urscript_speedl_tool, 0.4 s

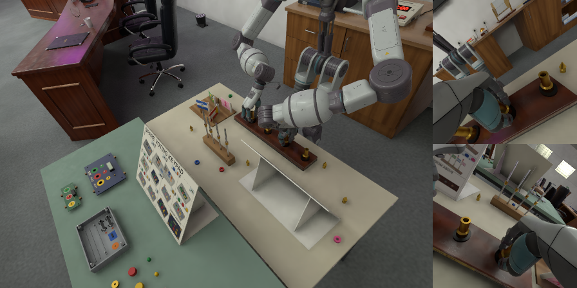R 68 959 1066, 1 100 0, -82 1 -58, 17, tips 20 38 153, 34 75 154, 9 76 154. L 216 960 866, -2 100 1, -80 -1 -60, 18, tips 23 -37 153, 33 -76 154, 9 -74 154. Base. Camera 1017, -10 73 68, 99 14 0

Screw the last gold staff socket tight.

speedl(in_tool([-0.002, -0.002, 0.000, 0.00, 0.01, 1.19]), a=5) # right
rq_move(249) # right
set_thumb([0.000, 0.000, 0.000]) # right
set_index([0.000, 0.000, 0.000]) # right
set_middle([0.000, 0.000, 0.000]) # right
speedl(in_tool([-0.001, -0.002, 0.001, 0.00, -0.01, 1.20]), a=5) # left
rq_move(249) # left
set_thumb([-0.004, 0.001, -0.001]) # left
set_index([0.000, 0.000, 0.000]) # left
set_middle([0.000, -0.005, 0.001]) # left
set_base([0.000, 0.000, 0.000])
